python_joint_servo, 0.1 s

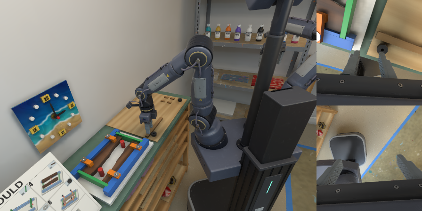R joints -19 -11 -16 100 -23 91 3, 312 -317 1136, 0 0 -100, 0 -100 0, 110. L joints 47 -14 -15 126 -17 51 12, 146 454 955, -1 0 -100, 91 -41 -1, 38. Torso joints 496. Base. Camera -591 507 1591, 82 -12 -56, -20 -98 -7
right.servo_j([-0.332, -0.188, -0.276, 1.748, -0.401, 1.596, 0.056])
right.gripper.move(0.110)
left.servo_j([0.819, -0.243, -0.268, 2.196, -0.299, 0.889, 0.212])
left.gripper.move(0.038)
torso.move(0.496)
base.move(0.000, 0.000, 0.000)

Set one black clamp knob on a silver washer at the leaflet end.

left.servo_j([0.804, -0.212, -0.182, 2.244, -0.304, 0.834, 0.408])
